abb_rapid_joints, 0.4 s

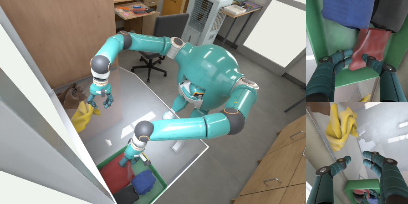R joints 118 60 -71 75 91 -94 -120, 643 -216 969, 17 -2 -99, -93 33 -16, 28, tips 0 -23 145, 12 22 146, -12 22 147. L joints 130 39 -105 61 -74 64 43, 698 71 888, 29 -3 -96, 95 -8 29, 21, tips 0 20 145, 12 -18 146, -12 -18 146. Torso joints 378. Base. Camera 814 228 1574, -50 -38 -78, -71 69 12
T_ROB_R: MoveAbsJ [118.1,60.1,-70.8,74.6,90.8,-93.7,-119.7], vmax, fine, tool0;
T_ROB_R: g_MoveTo 28.2;
T_ROB_R: Set_thumb [0.0,-23.3,145.0];
T_ROB_R: Set_index [11.5,21.7,146.3];
T_ROB_R: Set_middle [-11.5,22.3,146.5];
T_ROB_L: MoveAbsJ [130.3,38.5,-105.0,61.0,-74.3,64.3,43.3], vmax, fine, tool0;
T_ROB_L: g_MoveTo 21.1;
T_ROB_L: Set_thumb [0.0,19.8,145.2];
T_ROB_L: Set_index [11.5,-18.3,146.2];
T_ROB_L: Set_middle [-11.5,-18.5,146.3];
Set_torso [377.5];
Set_base [0.0,0.0,0.0];

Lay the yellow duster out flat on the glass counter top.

T_ROB_R: MoveAbsJ [118.2,60.2,-70.8,74.7,90.8,-93.7,-119.6], vmax, fine, tool0;
T_ROB_R: g_MoveTo 28.7;
T_ROB_R: Set_thumb [0.0,-23.2,145.0];
T_ROB_R: Set_index [11.5,22.2,146.3];
T_ROB_R: Set_middle [-11.5,22.4,146.5];
T_ROB_L: MoveAbsJ [126.9,34.1,-102.0,43.5,-67.9,75.1,29.1], vmax, fine, tool0;
T_ROB_L: g_MoveTo 20.7;
T_ROB_L: Set_thumb [0.0,20.0,145.0];
T_ROB_L: Set_index [11.5,-18.9,146.2];
Set_base [0.0,0.1,0.0];
